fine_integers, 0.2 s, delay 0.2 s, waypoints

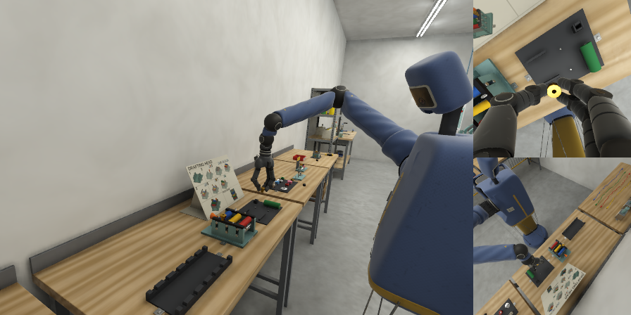R 738 -168 1029, 2 -1 -100, -42 -91 0, 15, tips 0 -19 176, 15 19 177, -15 19 178. Base. Camera 124 909 1455, 58 -79 -21, -80 -60 5
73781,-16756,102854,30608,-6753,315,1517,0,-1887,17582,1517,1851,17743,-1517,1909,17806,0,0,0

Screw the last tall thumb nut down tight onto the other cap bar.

74628,-9036,102953,30915,4644,392,75,0,-4,16785,1517,555,17261,-1517,157,17179,-21,50,3
